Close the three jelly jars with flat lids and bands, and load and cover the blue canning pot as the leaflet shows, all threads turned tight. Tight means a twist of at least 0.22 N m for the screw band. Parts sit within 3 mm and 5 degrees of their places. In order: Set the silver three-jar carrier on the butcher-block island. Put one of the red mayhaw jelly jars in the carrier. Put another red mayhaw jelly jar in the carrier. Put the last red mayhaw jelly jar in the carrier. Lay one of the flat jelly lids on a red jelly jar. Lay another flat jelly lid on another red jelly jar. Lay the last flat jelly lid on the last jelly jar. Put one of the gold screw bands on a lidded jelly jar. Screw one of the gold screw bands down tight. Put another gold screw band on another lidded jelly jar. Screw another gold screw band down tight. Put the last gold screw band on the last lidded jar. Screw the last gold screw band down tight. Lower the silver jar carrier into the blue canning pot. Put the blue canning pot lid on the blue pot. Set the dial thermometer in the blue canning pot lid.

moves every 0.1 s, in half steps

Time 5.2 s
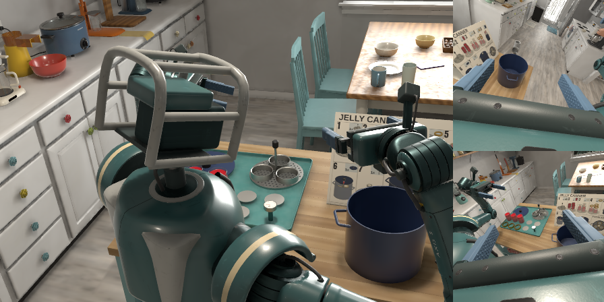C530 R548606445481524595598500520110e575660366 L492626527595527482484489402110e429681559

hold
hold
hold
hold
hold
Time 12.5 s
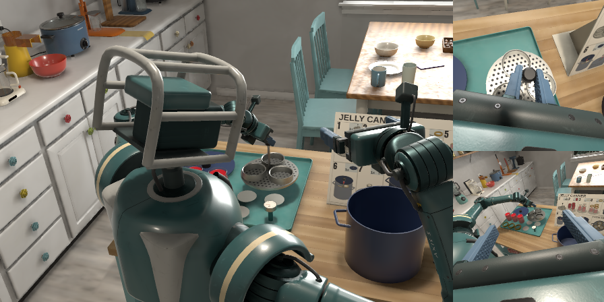C530 R547605444481524595598499520110e575660366 L519701601549574546569500427021e418657564

L513482394
L514484390
L513488392
L515492393
L515494393
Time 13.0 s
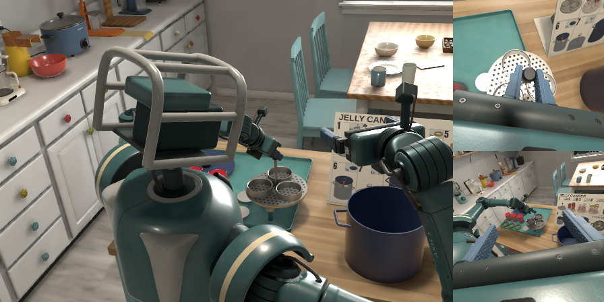C530 R547605444481524595598499520110e575660366 L522698572548574546569500427021e422658564

L514498390e548502504
L513500392e559502503
L514504390e567510500
L513508392e577514496
L513514394e584516492
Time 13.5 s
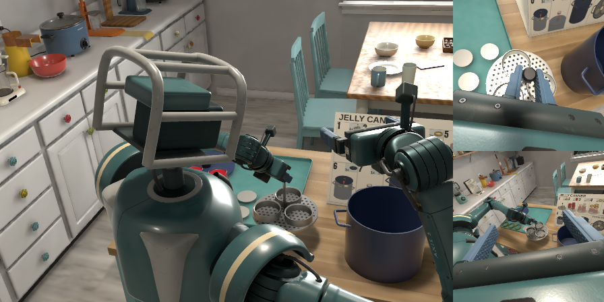C530 R547605444481524595598499520110e575660366 L526699543548574546569500427021e438660565

L513522394
L511532402
L510542416
L506548444
L503546470
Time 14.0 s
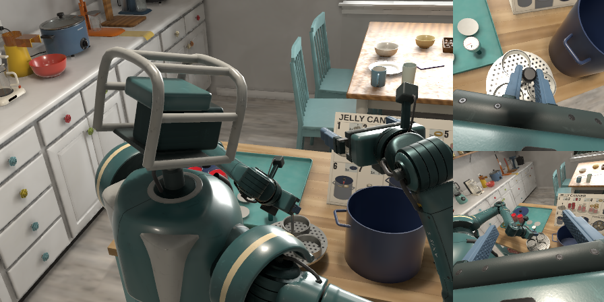C530 R547605444481524595598499520110e575660366 L528709522549574546569500427021e459668559

L501528488
hold
hold
hold
L500514502
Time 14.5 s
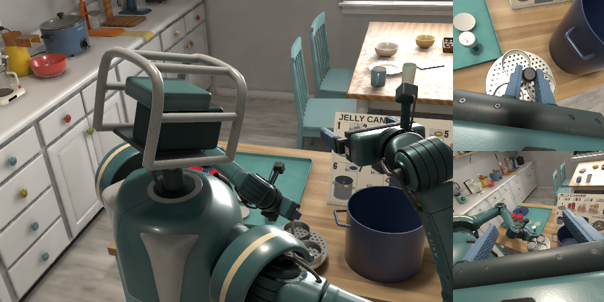C530 R547605444481524595598499520110e575660366 L528712521549574546568500427021e460671558

L500530502
L498534502
L498530500
L500524500
L500518500e500500500
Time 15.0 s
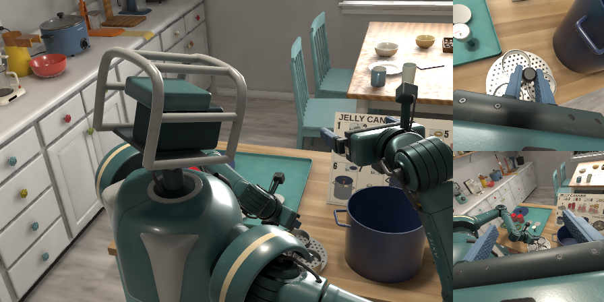C530 R547605444481524595598499520110e575660366 L528720521549574546568500427021e458675557

L500510500
hold
hold
L500500500
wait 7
L500498500500500500517
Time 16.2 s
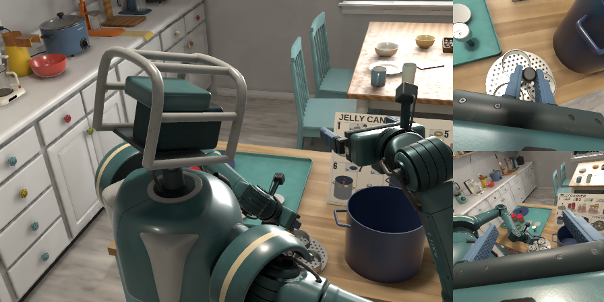C530 R547605444481524595598499520110e575660366 L528720521549574546568500427021e458674557

L500500500
hold
hold
hold
L495488495
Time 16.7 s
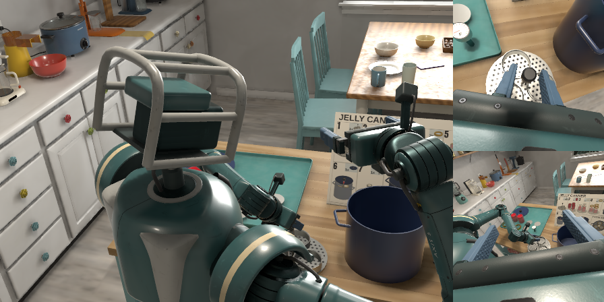C530 R547605444481524595598499520110e575660366 L528720521549574546568500427038e458674557

L488468489e507480504
L483450494500496502500e512454509
L479442504497490503500e512430513
L472444533497482503500e486434519
L467458568495476505540e450458522
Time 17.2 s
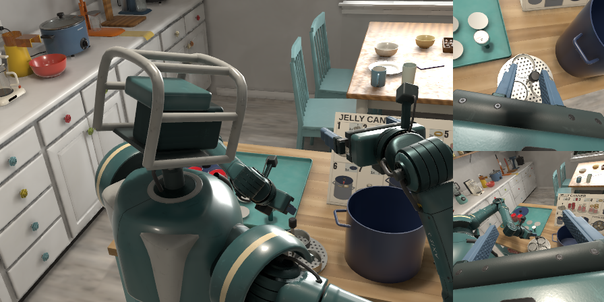C530 R547605444481524595598499520110e575660366 L522707525543576549575500434038e459662560

L461472594495470505540e427472525
L459482602495468505540
L457490601493470505538
L455494601493470503500
L450500600493470503500
